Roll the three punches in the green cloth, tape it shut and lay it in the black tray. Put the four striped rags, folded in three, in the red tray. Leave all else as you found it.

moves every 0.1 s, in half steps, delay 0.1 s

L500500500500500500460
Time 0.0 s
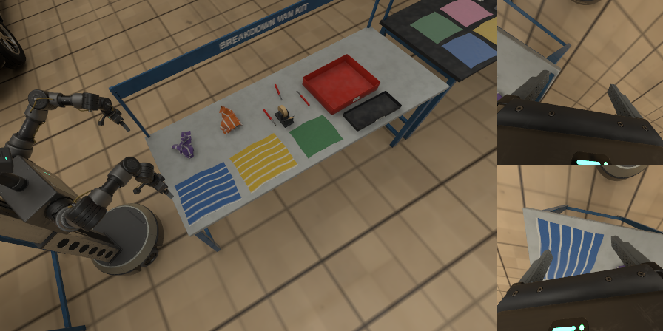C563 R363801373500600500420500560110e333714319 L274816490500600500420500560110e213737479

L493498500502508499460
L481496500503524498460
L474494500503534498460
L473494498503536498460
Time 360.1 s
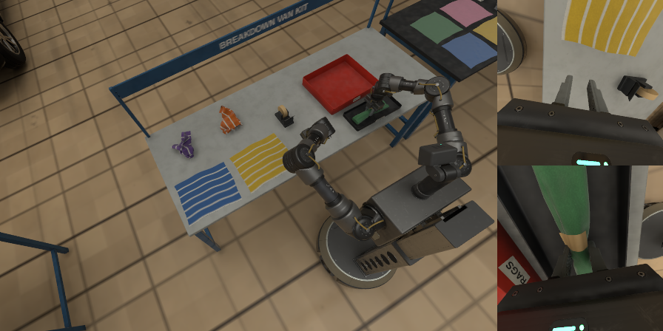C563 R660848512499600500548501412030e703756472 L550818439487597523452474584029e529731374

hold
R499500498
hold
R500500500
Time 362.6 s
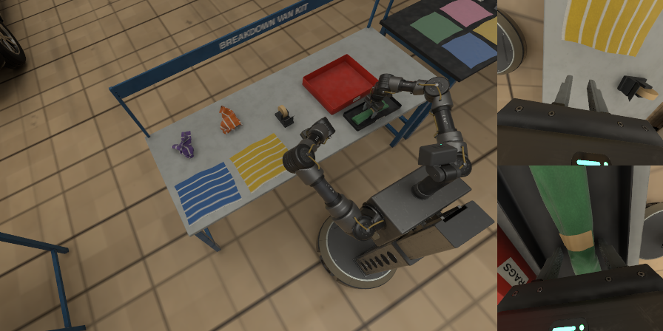C563 R660849512499600500548500412067e703757472 L550818439487597523452474584029e529731374

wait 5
R500494500
R500488500
R500482500
R500478500
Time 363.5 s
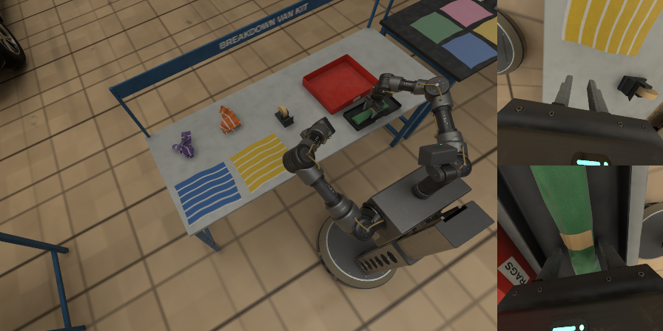C563 R660847512499600500548501412067e703756472 L550818439487597523452474584029e529731374

R500476500
R500476500499500498500
R503476501
R504478502
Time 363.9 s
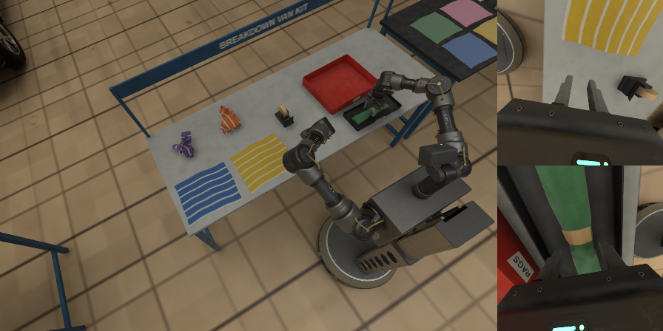C563 R660843512500600500548500412067e703753471 L550818439487597523452474584029e529731374

R506482501
R504486502
R503492501
hold
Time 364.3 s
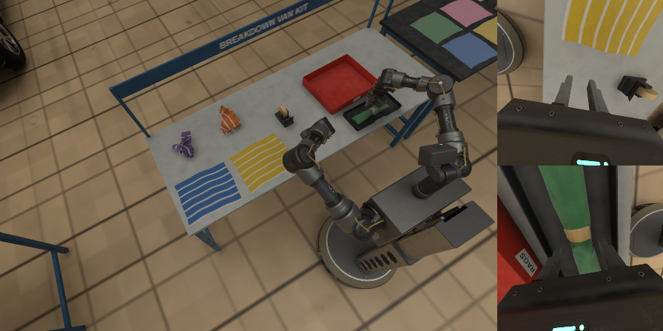C563 R661839512500600500548500412067e703751471 L550818439487597523452474584029e529731374

R500500500
hold
hold
R504502502
R510506505
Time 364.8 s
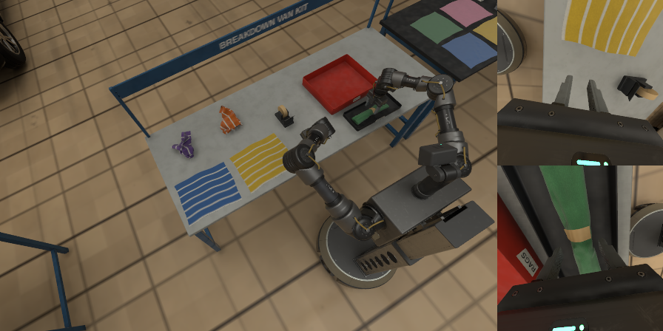C563 R661839512500600500548500412067e703751471 L550818439487597523452474584029e529731374

R514510507
R515512509501500502500
R513512509
R508512505
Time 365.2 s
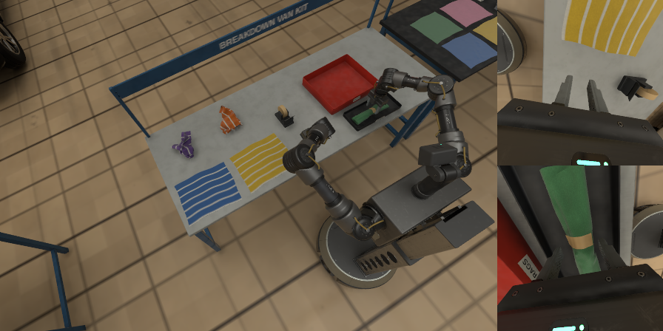C563 R664841514499600500548500412067e705752471 L550818439487597523452474584029e529731374

R504512502
R503514501
R503516501
R502516499
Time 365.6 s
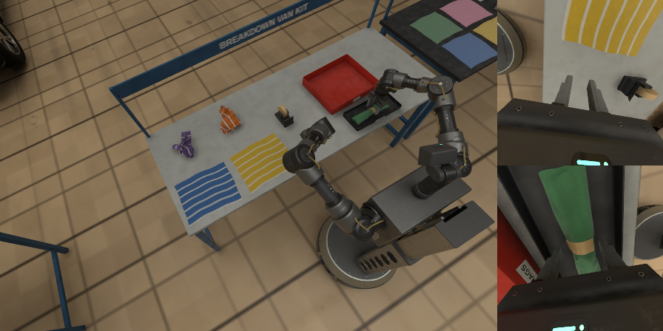C563 R665844515499600500548500412067e706754471 L550818439487597523452474584029e529731374

R500516500
R500516500
R500514500
R500510500
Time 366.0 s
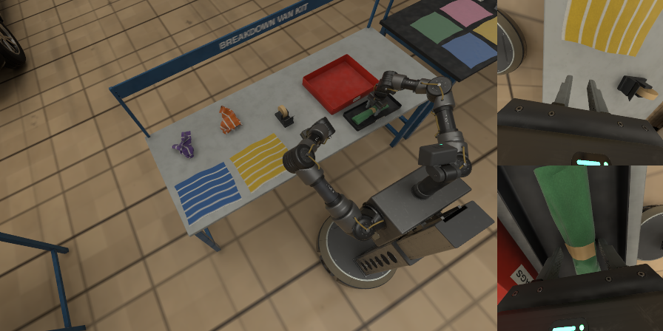C563 R665847515499600500548500412067e706756472 L550818439487597523452474584029e529731374

hold
hold
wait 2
R500500500502500499495
hold
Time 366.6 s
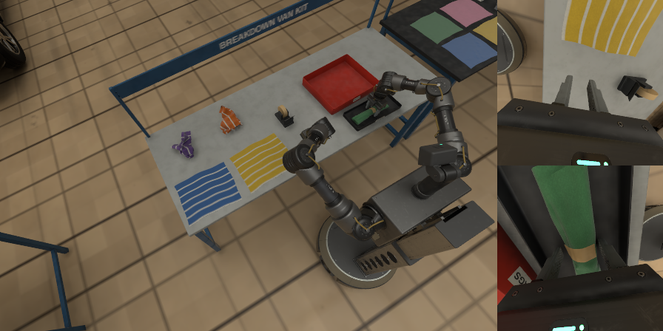C563 R665848515500600500548501412067e706757472 L550818439487597523452474584029e529731374

R500500500500500500500
R499498498500500500495
hold
R500500500500500500495
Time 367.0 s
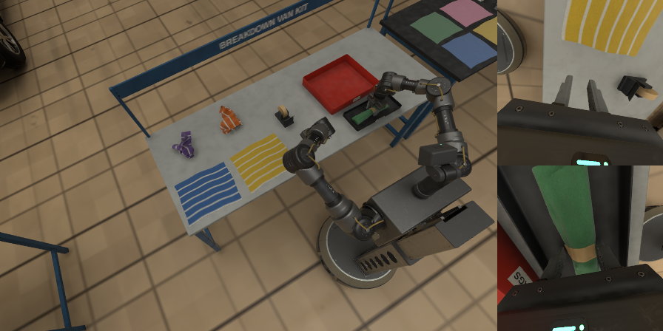C563 R665848515500600501548501412057e706757472 L550818439487597523452474584029e529731374

hold
R502500499500500500495
hold
R500498500500500500495
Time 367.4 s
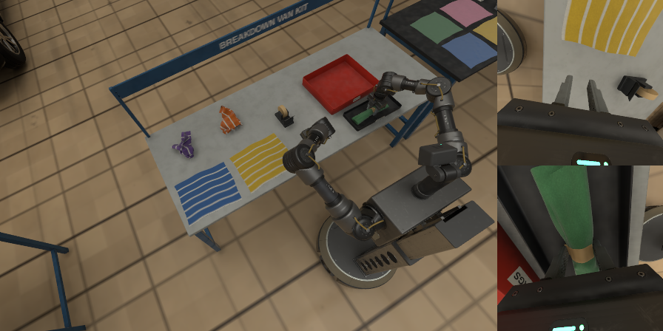C563 R665848515500600501548501412047e706757472 L550818439487597523452474584029e529731374

hold
R500500500500500500495
hold
R500500500500500500495
